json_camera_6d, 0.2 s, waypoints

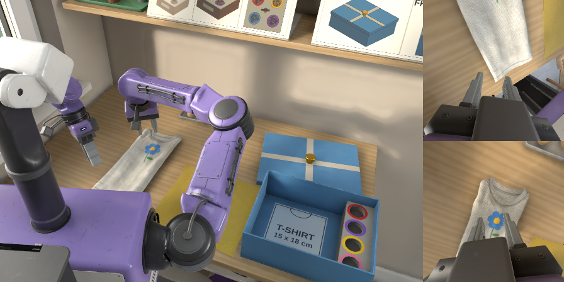R -207 -41 1220, 3 56 83, 99 -15 7, 38. L -346 51 1109, 25 88 41, 51 23 -83, 41. Base. Camera 841, 1 -77 -64
{"right": {"position": [-0.207, -0.041, 1.220], "rotation": [-0.160, -0.814, 0.558, 0.987, -0.149, 0.066], "gripper": 0.038}, "left": {"position": [-0.346, 0.051, 1.109], "rotation": [0.819, -0.418, 0.393, 0.515, 0.234, -0.825], "gripper": 0.041}, "base": [0.000, 0.000, 0.000]}

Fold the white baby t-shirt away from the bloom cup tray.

{"right": {"position": [-0.198, -0.029, 1.204], "rotation": [-0.345, -0.763, 0.547, 0.938, -0.262, 0.228], "gripper": 0.042}, "left": {"position": [-0.335, 0.040, 1.120], "rotation": [0.909, -0.329, 0.257, 0.370, 0.351, -0.860], "gripper": 0.041}, "base": [0.000, 0.000, -0.001]}
